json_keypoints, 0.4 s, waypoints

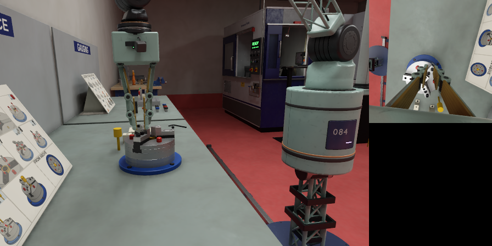R 259 -775 156, -1 1 -100, 5 -100 -1, 20. Camera 977 -755 307, -96 15 -22, 15 99 -1
{"arm": {"points": [260.0, -776.1, 276.2, 258.3, -755.0, 156.3, 260.2, -795.4, 156.0]}}

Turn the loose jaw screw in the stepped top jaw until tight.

{"arm": {"points": [262.8, -781.7, 255.4, 256.3, -762.2, 135.5, 268.8, -800.6, 135.3]}}
